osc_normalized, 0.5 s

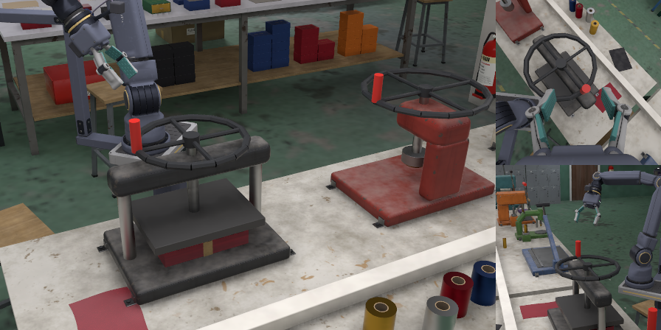R 344 85 475, -2 63 -77, 99 14 8, 77. Camera 1454 717 934, -84 -27 -47, -31 95 1

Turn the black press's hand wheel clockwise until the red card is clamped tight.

[0.003, -0.029, -0.210, -0.037, 0.076, -0.562, -0.37]
